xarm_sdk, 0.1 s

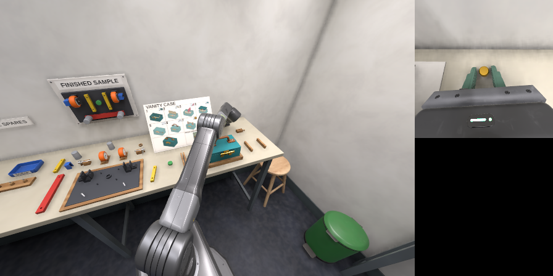R 692 -603 18, 71 -5 -71, -7 -100 0, 33. Base. Camera -92 -45 613, 69 -38 -61, -48 -87 0
arm.set_servo_cartesian([692.1, -602.5, 17.8, -179.9, -45.0, -4.0])
arm.set_gripper_position(253)
base.move(0.0, 0.0, 0.0)

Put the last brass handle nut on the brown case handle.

arm.set_servo_cartesian([692.7, -602.2, 17.4, -179.9, -45.0, -4.0])
arm.set_gripper_position(0)
base.move(-0.2, 0.0, 0.0)
